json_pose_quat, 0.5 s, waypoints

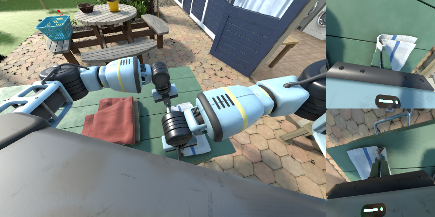R 308 -23 871, 8 -18 -98, -40 89 -19, 4. L 513 77 871, 7 -18 -98, 41 -89 19, 5. Base. Head 14 55. Camera 166 17 1340, 56 14 -82, 24 -97 0
{"right": {"position": [0.308, -0.023, 0.871], "rotation": [0.019, -0.210, 0.973, -0.095], "gripper": 0.004}, "left": {"position": [0.513, 0.077, 0.871], "rotation": [0.095, 0.972, 0.212, 0.013], "gripper": 0.005}, "base": [0.000, 0.000, 0.000], "head": [0.244, 0.959]}

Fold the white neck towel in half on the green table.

{"right": {"position": [0.296, 0.003, 0.848], "rotation": [0.024, -0.209, 0.970, -0.118], "gripper": 0.000}, "left": {"position": [0.502, 0.104, 0.847], "rotation": [0.116, 0.970, 0.212, 0.019], "gripper": 0.000}, "head": [0.243, 0.958]}
